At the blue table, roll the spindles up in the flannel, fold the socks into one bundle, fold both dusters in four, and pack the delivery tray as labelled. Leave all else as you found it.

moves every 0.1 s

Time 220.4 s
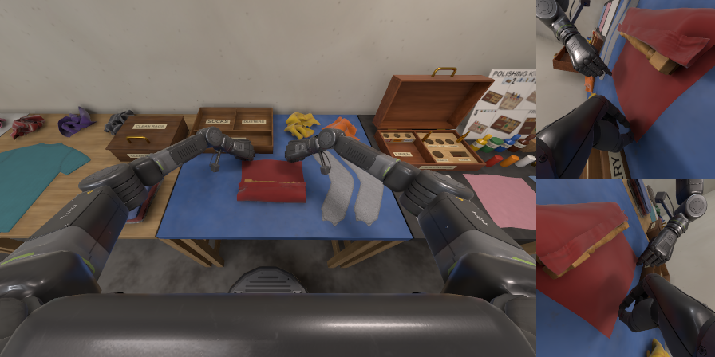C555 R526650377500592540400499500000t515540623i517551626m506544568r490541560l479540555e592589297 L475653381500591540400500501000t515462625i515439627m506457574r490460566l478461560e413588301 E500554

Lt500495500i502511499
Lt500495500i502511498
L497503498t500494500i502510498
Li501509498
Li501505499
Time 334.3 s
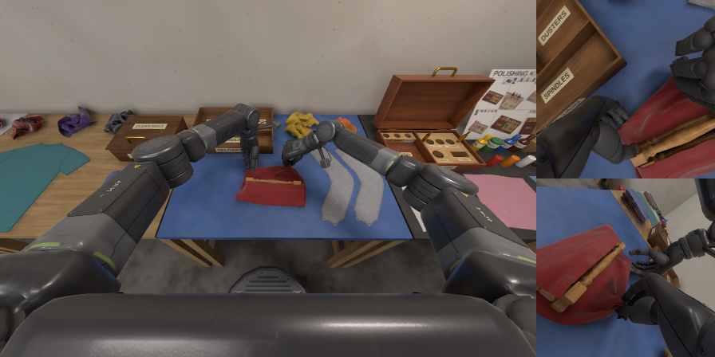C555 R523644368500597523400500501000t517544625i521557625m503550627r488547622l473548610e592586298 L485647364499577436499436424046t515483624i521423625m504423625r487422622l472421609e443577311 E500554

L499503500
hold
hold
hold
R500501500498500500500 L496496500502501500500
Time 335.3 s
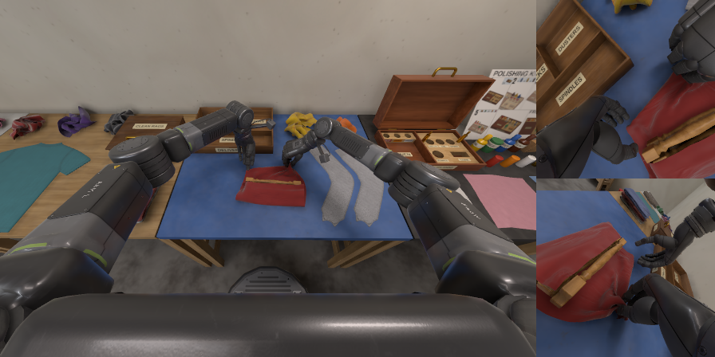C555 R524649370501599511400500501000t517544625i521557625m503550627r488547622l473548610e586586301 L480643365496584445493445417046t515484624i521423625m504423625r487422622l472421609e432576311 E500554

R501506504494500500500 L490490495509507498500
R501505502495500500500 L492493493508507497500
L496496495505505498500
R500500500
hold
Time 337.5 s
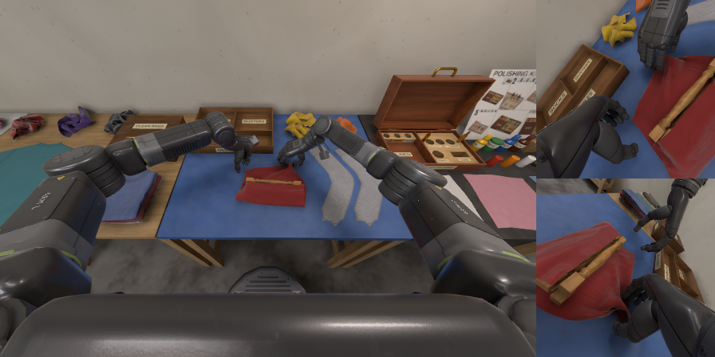C555 R524650371500600505400500501046t515516624i521577625m504577625r488577622l472580609e581586303 L474639360494597475464475410046t515484624i521423625m504423625r487422622l472421609e405575301 E500554

R503486498499503501500 L494495489510510496500
R504484497498506501500 L494495489510510496500
R506481496498509500500 L495497489510510496500
R507480495497511500500 L495498488510510496500e481499485
R506485496496514500500 L496497488510510495500
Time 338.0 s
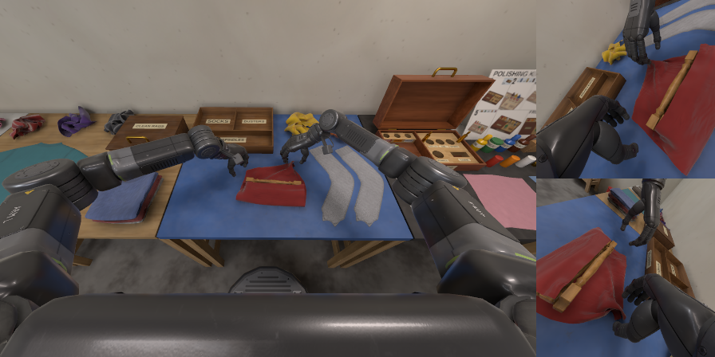C555 R527642370500600502401500513046t515516625i521577625m504577625r488577622l472580609e588583302 L471637355498600495446495416046t515484624i521423625m504423625r487422622l472421609e394576293 E500554

R504491496495515499500 L496498488509510494500
R504494497494515498500e508493500 L495500488507510493500
R504494497494515498500e507492500 L495500488507510492500
R504495497494515499500e507494499 L496501486507510492500
R505495496494515499500 L497501486506511492500
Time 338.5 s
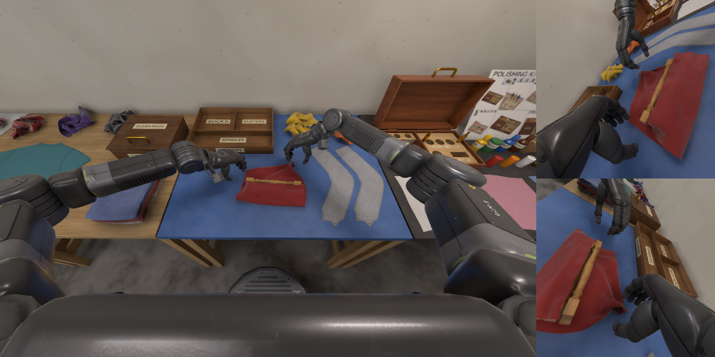C555 R529638368502600491408505540046t515516625i521577625m504577625r488577622l472580609e593580301 L469637349512599509432515428046t515484624i521423625m504423625r487422622l472421609e384576283 E500554

R505496495494515498500 L498502486506511492500
R505495496494516498500 L498501487506511491500
R505497496494515498500 L499502486506511491500
R504497497494514498500 L498502487506510492500
R503498497494513498500 L498503489506508493500e494502490
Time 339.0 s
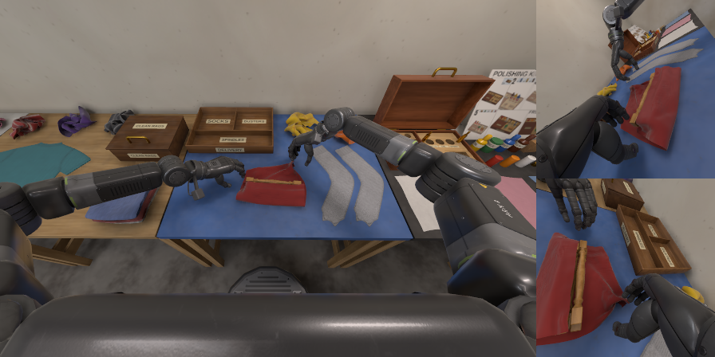C555 R532637366501598479423514562046t515516625i521577625m504577625r488577622l472580609e596578300 L469639343529594516423533446046t515484624i521423625m504423625r487422622l472421609e379573278 E500554

R503498497495512498500 L499502492506507494500e496517484
R503498497495511498500 L499503491505508494500e498527480
R503498497494511497500 L500502491505509494500
R502499497493513495500 L500503491506509493500
R501500498492513494500 L500505490505508493500
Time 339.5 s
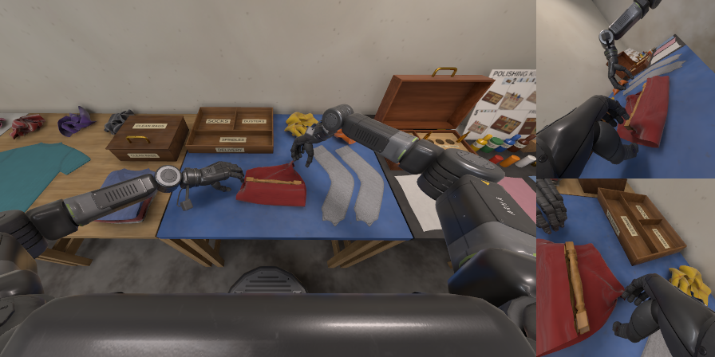C555 R533636365501595468440526576046t515516625i521577625m504577625r488577622l472580609e596576301 L469640339543588520421547461046t515484624i521423625m504423625r487422622l472421609e378585268 E500554

R501501498492513495500 L500509490504507493500
R501501498493512496500 L502512492504506494500
R501501498494511496500 L503513494503504494500
R501501498495509496500 L503512495502503495500
R501500499496507497500 L502509496502502497500
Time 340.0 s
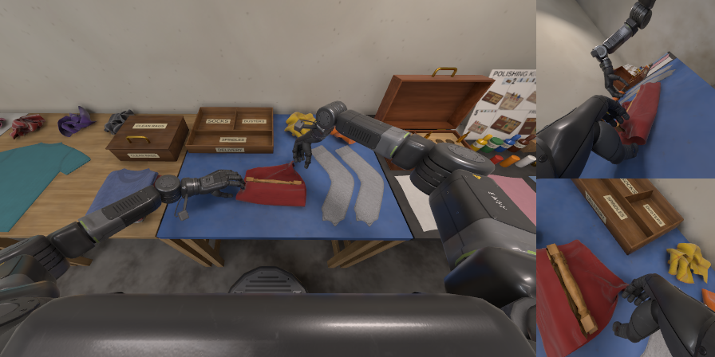C555 R533637363500590456460540582046t515516625i521577625m504577625r488577622l472580609e592574304 L469646335554582520424558472046t515484624i521423625m504423625r487422622l472421609e382597261 E500554

R501500499497505498500
R501500499498504498500
L501499500500500500500
R500499499499501500500
hold
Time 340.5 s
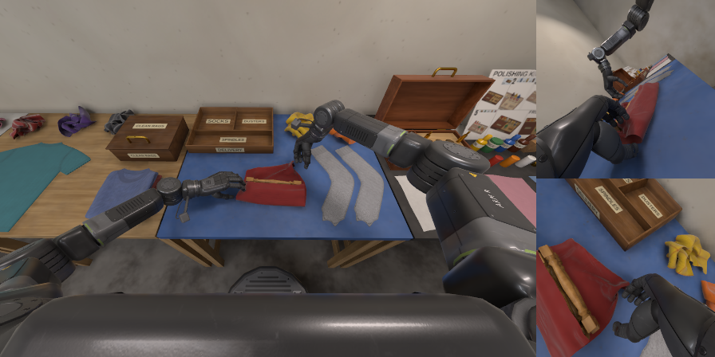C555 R533637363500588453466544583046t515516625i521577625m504577625r488577622l472580609e591574305 L470648335555581520424559473046t515484624i521423625m504423625r487422622l472421609e383599260 E500554

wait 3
L501499499
L501499499500501500500
hold
hold
L501499499t500503500i500497500m500497500r500497500l500497500
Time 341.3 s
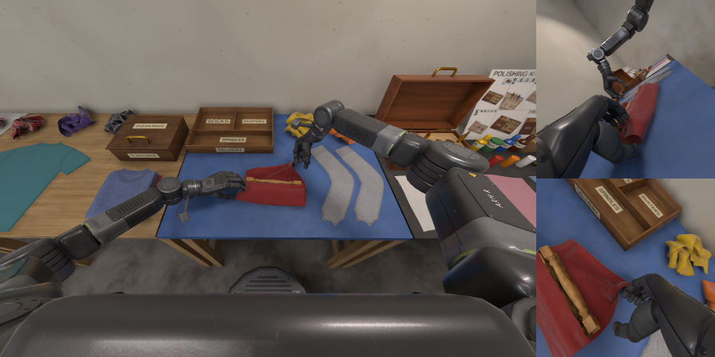C555 R533637363500588453466544583046t515516625i521577625m504577625r488577622l472580609e590574305 L470648335556581520424559473046t515484624i521423625m504423625r487422622l472421609e384599261 E500554

L502499499t500507500i500493500m500493500r500493499l501496500
L503498499500500499500t500507500i500493500
L505497500l501498500
L505497500501499499500r500498500l500498500
L506497500501499499500
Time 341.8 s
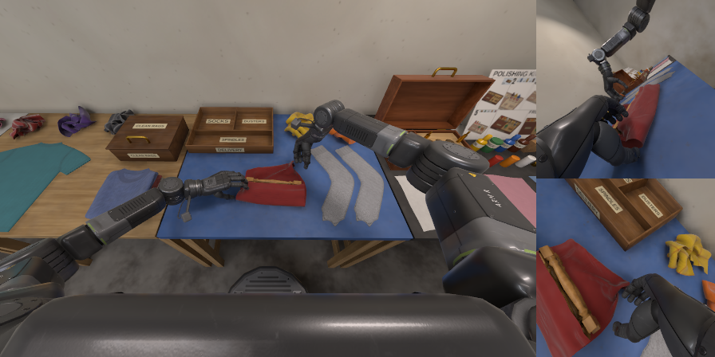C555 R533637363500588453466544583046t515516625i521577625m504577625r488577622l472580609e590574305 L472647335557580521425560473060t515491624i521416625m504416625r487415621l473416609e384600261 E500554

L506498500500500499500l500498500
L506498500500500499500l500498500
L505498500
L506498500
L506499500
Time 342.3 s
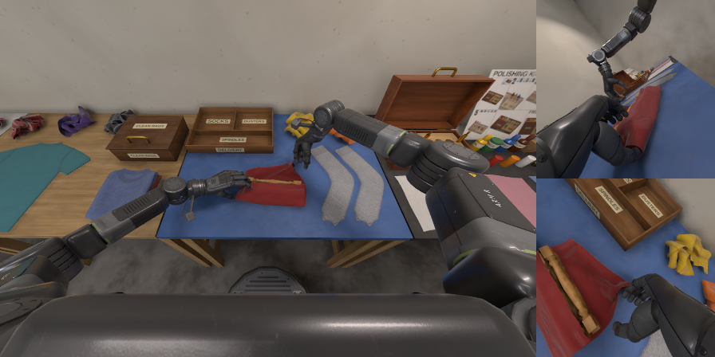C555 R533637363500588453466544583046t515516625i521577625m504577625r488577622l472580609e590574305 L475646336558579521426561473060t515491624i521416625m504416625r487415621l473413609e386601262 E500554

L507499500
L506499500
L506499500
L506499501
L505499502
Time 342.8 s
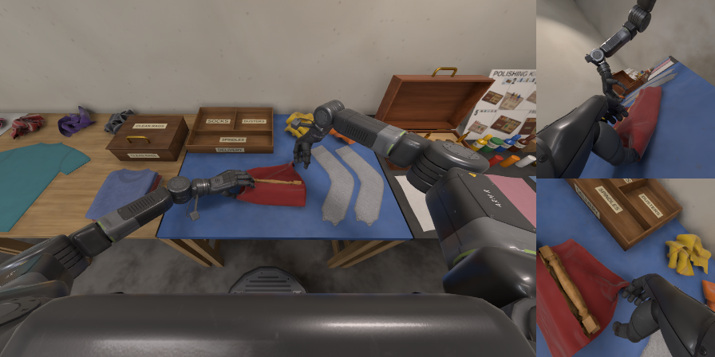C555 R533637363500588453466544583046t515516625i521577625m504577625r488577622l472580609e590574305 L478646336558579521426561473060t515491624i521416625m504416625r487415621l473413609e387602263 E500554

L505498503e502498506
L505498503
L504497503
L503498503
L503497504
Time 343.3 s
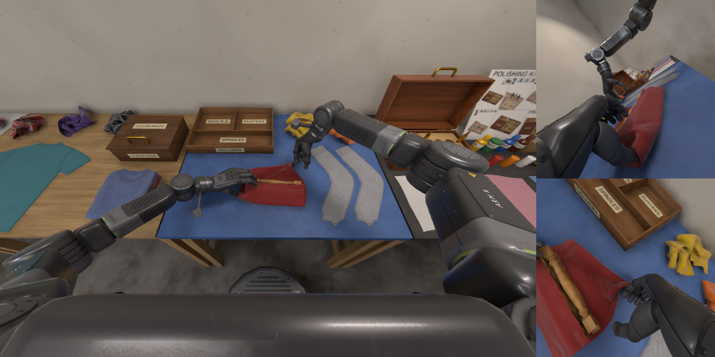C555 R533638363500588453466544583046t515516625i521577625m504577625r488577622l472580609e590574305 L480646339558579521426561473060t515491624i521416625m504416625r487415621l473413609e388602266 E500554

L503497504
L502497504
L502496504
L502496504
L502495503
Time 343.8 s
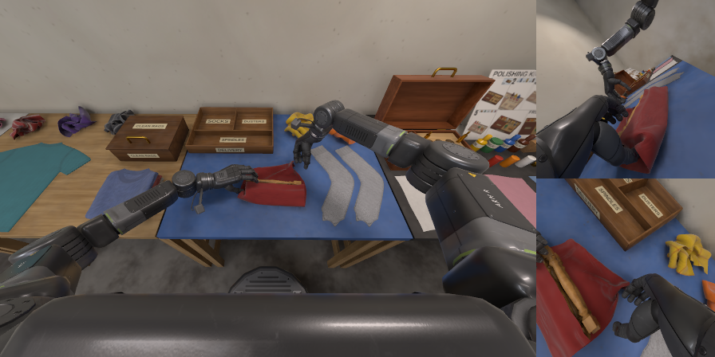C555 R533638363500588453466544583046t515516625i521577625m504577625r488577622l472580609e590574305 L481645341558579521426561473060t515491624i521416625m504416625r487415621l473413609e389601268 E500554

L502495503
L502495503
L502495503
L501495503
L501494502
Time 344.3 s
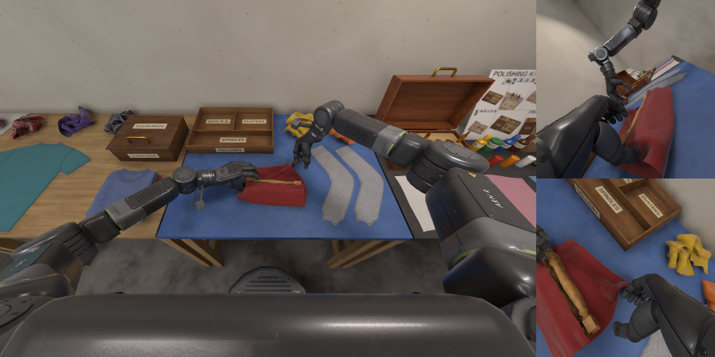C555 R533638363500588453466544583046t515516625i521577625m504577625r488577622l472580609e590574305 L482642343558579521426561473060t515491624i521416625m504416625r487415621l473413609e390601270 E500554

L501494502
L501494502
L501494502
L501493501
L501493501
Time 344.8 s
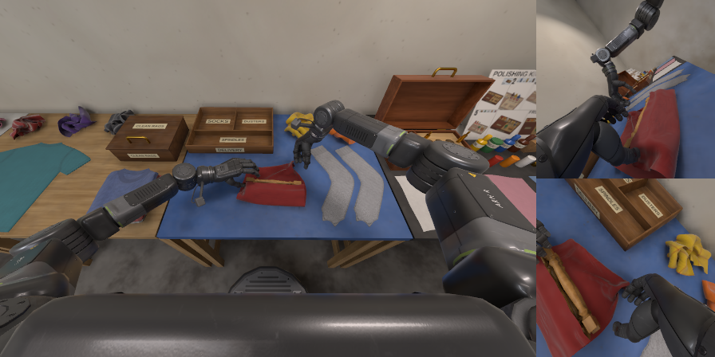C555 R533638363500588453466544583046t515516625i521577625m504577625r488577622l472580609e590574305 L482640345558579521426561473060t515491624i521416625m504416625r487415621l473413609e390599271 E500554

L501494501
L502494502
L502494501
L502494501
L502495501
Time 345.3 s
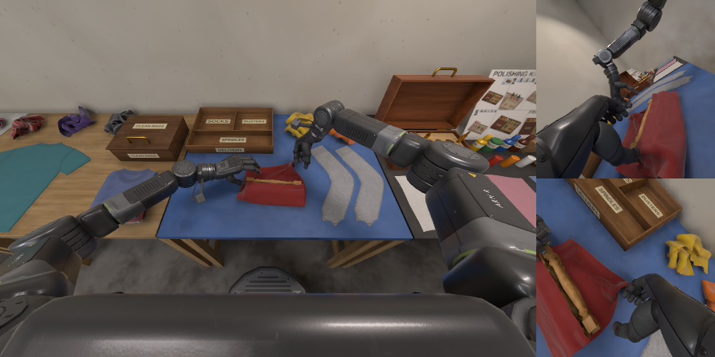C555 R533638363500588453466544583046t515516625i521577625m504577625r488577622l472580609e590574305 L483637346558579521426561473060t515491624i521416625m504416625r487415621l473413609e389598273 E500554

L502496500
L501497499
hold
hold
hold
Rt500506500i500495500m500495500r500494500l500495500 L499498500499499500500t500494500i500505500m500505500r500506500l500506500
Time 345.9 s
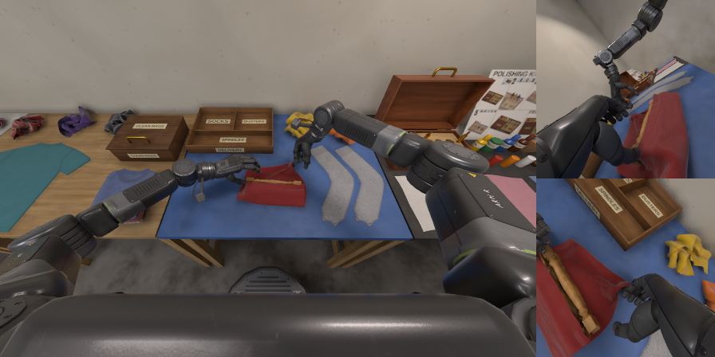C555 R533638363500588453466544583046t515516625i521577625m504577625r488577622l472580609e590574305 L483636346558579521426561473060t515491624i521416625m504416625r487415621l473413609e389598273 E500554

Rt500512500i500489500m500489500r500489500l500489500 L497497500497497501500t500490500i500510500r500511500
Rt500513500i500488500m500488500r500488500l500488500 L495496501495496501500t500495500i500505500m500505500r500505500
Rt500502500i500499500m500499500r500495500l500494500 L493496502494495501500t500496500i500505500m500505500r500505500l500505500e492485505
Rt501508498i500496499m500498499r500496500l500496500 L492496503493494502500t500497500i500503500m500505500e491481507
Rt500502500i500497500m500497500 L491494504491492503500m500501500e491479507
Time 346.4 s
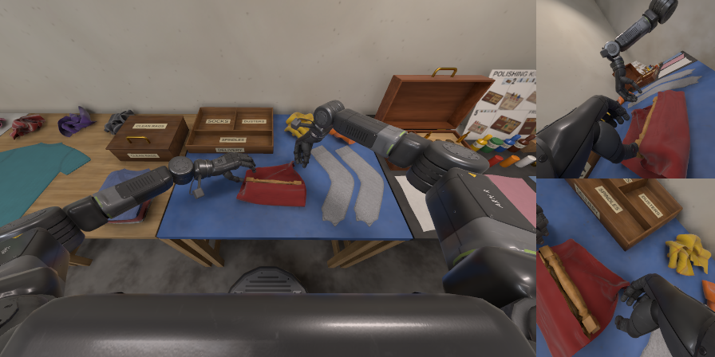C555 R533638363500588453466544583024t515529624i521567625m504568625r488565622l472568609e590574305 L479635347554583517427556460043t515482625i521425626m504424625r487424621l473423609e386592275 E500554

Rt500507498i500495499m500496499 L489493504490491503500t500499500m500502500e491476508
Rt501511497i500494499m500496499 L488493504489491503500t500497500i500502500
Rt500499500i500501500m500501500 L488493504489491503500t501491498i500505499m500504499
Rt500503499i500498500m500499500 L488493505489491503500t500499500i500499500m500501500
Rt499493502i500502501m500500501 L488494505488490503500i500498500
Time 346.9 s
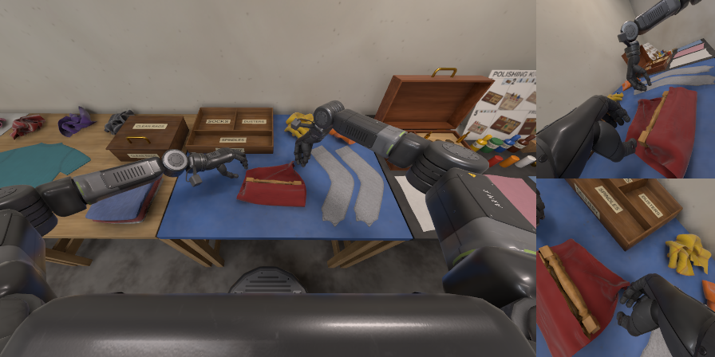C555 R533638363500588453466544583014t516534623i521563625m504564625r488564622l472567609e590574305 L473632350547588508434541438035t515477624i521428625m504427625r487425621l473423609e382578279 E500554

R500498499501500500500t500501500i500499500 L488495505488490504500
R495498500503500500500t501507498i500496499m500498499 L489496506488490503500
R489498500505501500500t500497501i500501500m499500500 L489498506489489501500t500501500
R482499501508502499500m500500501e497497503 L490500505490489498500
R476499502511503499500t499493502i500503501m500501501 L492501504491489495500
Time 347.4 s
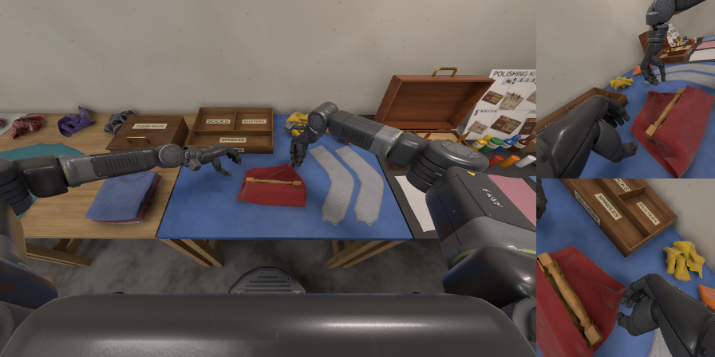C555 R527637364500592461469537588017t515531624i521563625m504564625r488564622l472567609e590573305 L467632353546589499447526419040t515480624i521426625m504426625r487425621l473423609e381563284 E500554

R471498502514503499500 L492502504492488494500
R469498502514503499500 L493502504492488494500
R468501502514503499500 L493503504492488494500
R468503502513503499500 L494504505492488494500
R468505500511504499500 L494504505493488493500
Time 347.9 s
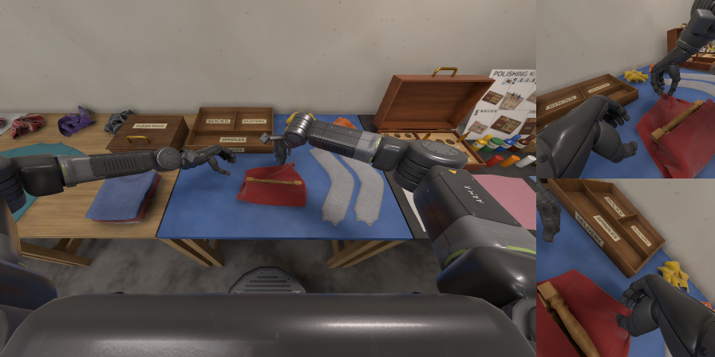C555 R512638367500599483474516595019t515530624i521564625m504564625r488564622l472567609e584575307 L463633355556583497468519407040t515480624i521426625m504426625r487425621l473423609e381561285 E500554

R469507500511504500500 L494504504493489494500
R470510500511503500500 L494504503493490495500
R472514500510503500500e476511502 L496503503494491495500
R482519500507502500500 L497503503495492495500
R493521500503501500500 L497502503496493496500
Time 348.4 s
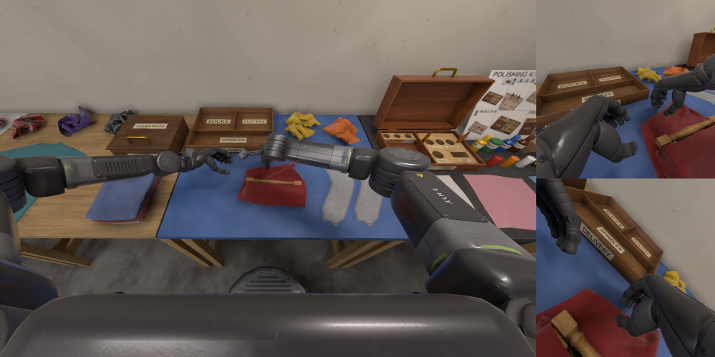C555 R497647368500600500479500598019t515530624i521564625m504564625r488564622l472567609e573581308 L461636358566575499488509401040t515480624i521426625m504426625r487425621l473423609e382561285 E500554

R499520499 L498502502496495498500
R501514499 L500500500497496499500
R501507499 L501499499499498499500
R501501499
hold
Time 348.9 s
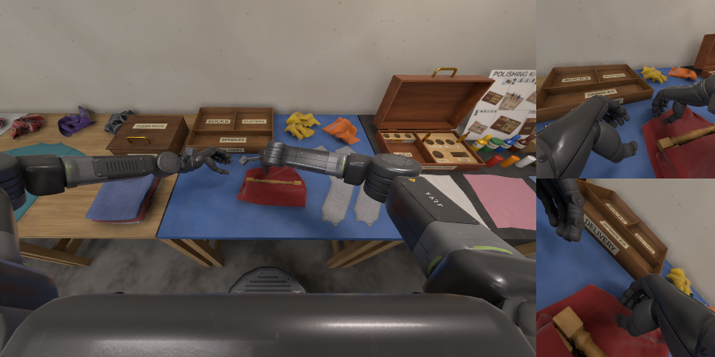C555 R497652368500600500480500598019t515530624i521564625m504564625r488564622l472567609e570585307 L460637358567574500493506400040t515480624i521426625m504426625r487425621l473423609e382560286 E500554

hold
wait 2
R502499500
L502498499
hold
hold
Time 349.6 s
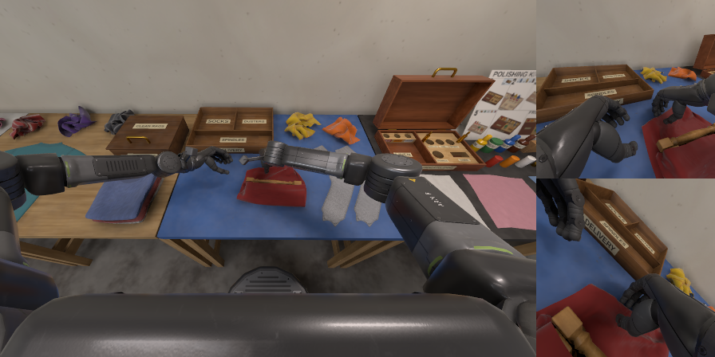C555 R497652368500600500480500598019t515530624i521564625m504564625r488564622l472567609e571585307 L460636358567574500493506400040t515480624i521426625m504426625r487425621l473423609e382560286 E500554

hold
R501499499
R501500499
R501502499
R501502499
R501502499
R501502499
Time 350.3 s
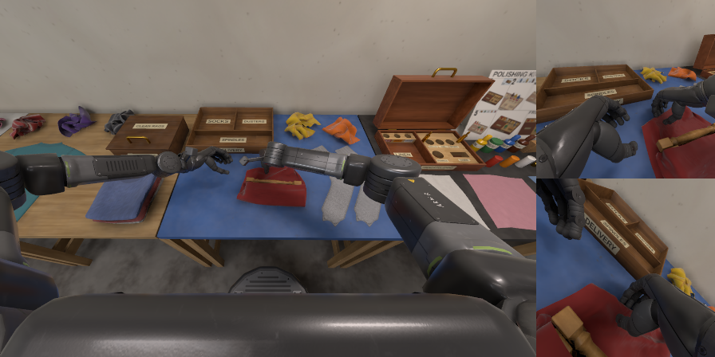C555 R497653368500600501480499598019t515530624i521564625m504564625r488564622l472567609e570586307 L460636358567574500493506400040t515480624i521426625m504426625r487425621l473423609e382560286 E500554

hold
hold
Rt500502500i500498500m500497500r500497500l500497500
R502502498t500505500i500495500m500495500r500495500l500494500
Rm500495500r500494500
R502502497i500495500m500495500r500494500l500494500
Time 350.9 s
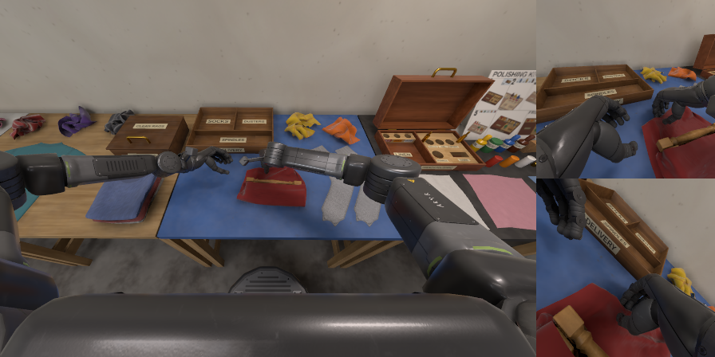C555 R497653368500600500479500598012t514533624i521560625m504560625r488560622l472562609e570586307 L460636359567574500493506400040t515480624i521426625m504426625r487425621l473423609e382560287 E500554

R502502497t501504500i500495500m500495500r500494500l500494500
R502502497t501504500i500495500m500495500r500494500l501494500
R502501497i500495500m500495500r500494500l501494500
R502502497t500504500i500495500m500494500r500494500l501494500
R502502497t500505500i500494500m500494500r500494500l500494500
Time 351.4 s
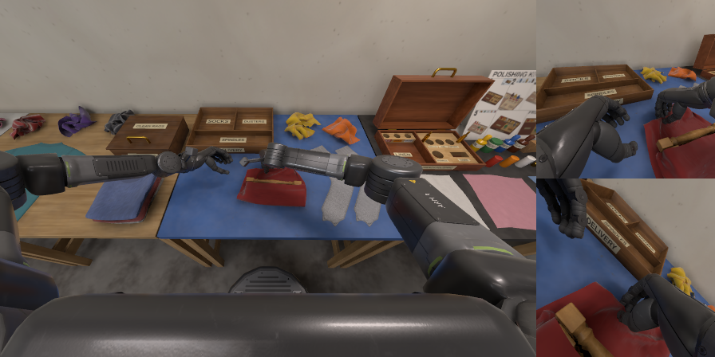C555 R497653367500600500480499598002t515537624i521554626m504553626r487552622l473554610e571586307 L460636359567574500493506400040t515480624i521426625m504426625r487425621l473423609e382560287 E500554

R502502497i500493499m500494500
R502502497t500506500
Rt501506498m500497498
R502502497t502514496i499491497m501495497
Rt502520492i498488495m501493496
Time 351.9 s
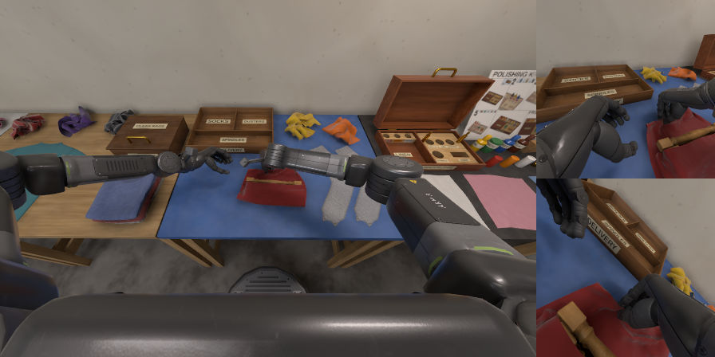C555 R497653367500600501479499598000t515539625i522551626m504550626r488547622l472549609e572586307 L460636359567574500493506400040t515480624i521426625m504426625r487425621l473423609e382560286 E500554

Rt502521492i498487495
Rm500492496
hold
hold
hold
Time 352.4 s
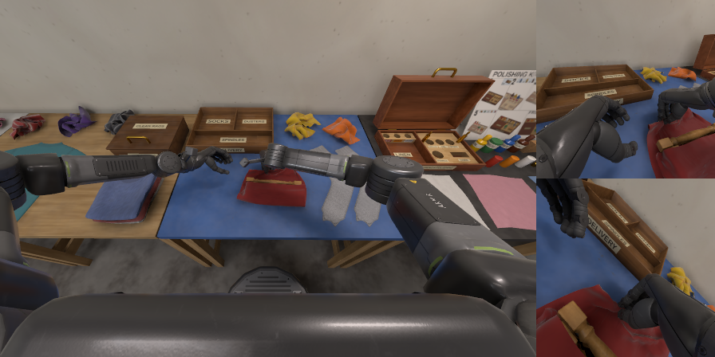C555 R497653366500600501479499598000t514539625i522551626m503549626r488547622l472549609e572586307 L460636359567574500493506400040t515480624i521426625m504426625r487425621l473423609e382560286 E500554

R502498497500501500500
R502494495500502500500
R501487494500503500500
R501483493501504500500
R501483489503504500500
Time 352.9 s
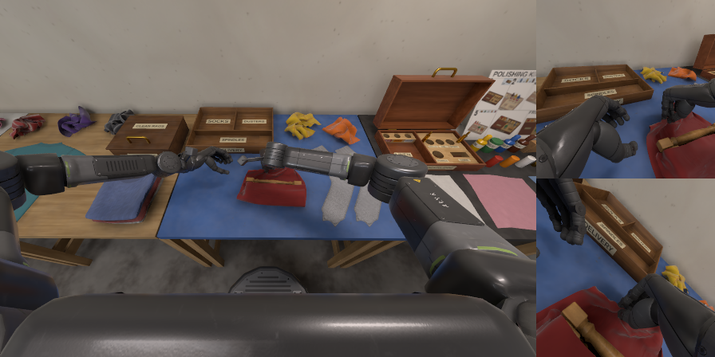C555 R497648364500600502484498599000t514539625i522551626m503549626r488547622l472549609e573585307 L460636358567574500493506400040t515480624i521426625m504426625r487425621l473423609e382560286 E500554

R501484486505503500500
R500485485506503500500
R500488485507503500500
R501491486506503500500
R501494489504502500500
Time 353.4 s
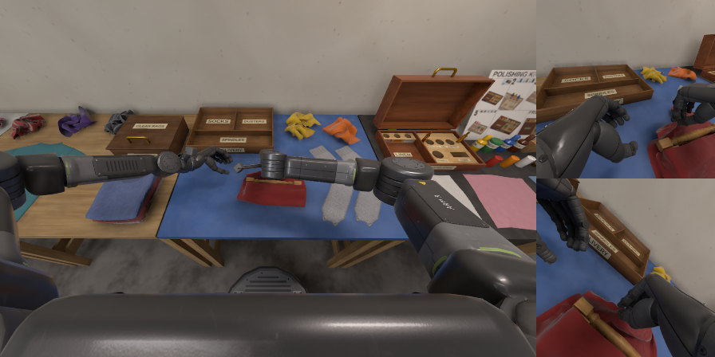C555 R497642357500599512490488599000t514539625i522550626m503549626r488546622l472549609e576586306 L460636359567574500493506400040t515480624i521426625m504426625r487425621l473423609e382560286 E500554

R501496494502501500500
Re500497502
hold
hold
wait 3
R500500499
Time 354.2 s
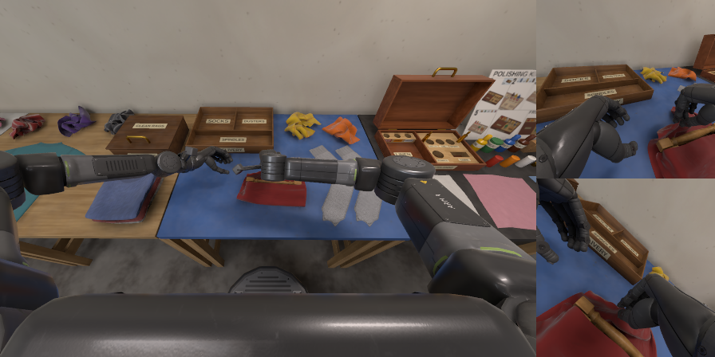C555 R497641356500599514490487599000t514539625i522550626m503549626r488546622l472549609e577585306 L460636358567574500493506400040t515480624i521426625m504426625r487425621l473423609e382560286 E500554

hold
hold
hold
hold
hold
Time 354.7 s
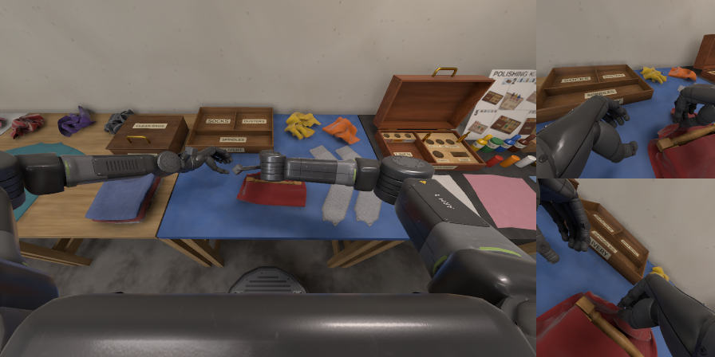C555 R497641356500599513490487599000t514539625i522550626m503549626r488546622l472549609e576585306 L460636358567574500493506400040t515480624i521426625m504426625r487425621l473423609e382560286 E500554

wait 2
R501497496499501500500 L500496500
R502496494498502501500 L499494501
R502493492496504501500 L498491501
R502492490495504501500 L498489502
R502492488496504500500 L498488502
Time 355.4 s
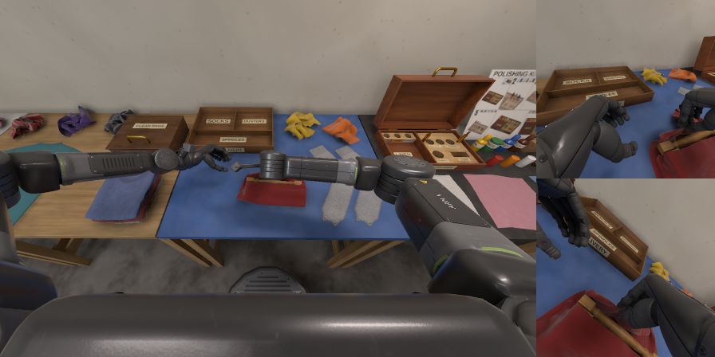C555 R498639353500600508495492600000t514539625i522551626m503549626r488546622l472549609e577585306 L459633359567574500493506400040t515480624i521426625m504426625r487425621l473423609e382558286 E500554

R503493487497504500500 L497489502
R502492487 L497488502
R502492486499502500500 L497487502
R502493486 L497487502500500501500
R502494487500501500500 L498488502
